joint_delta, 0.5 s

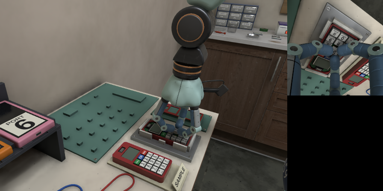R joints -1 23 134 1 16 -88, 326 5 32, 0 1 -100, 4 100 1, 9, tips 0 -12 133, 11 6 132, -12 6 133. Torso joints 280. Base. Camera 252 431 345, 33 -82 -46, -92 -40 6

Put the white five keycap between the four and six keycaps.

R500510499499491481491t500502499i496498497m504498497 B500500500
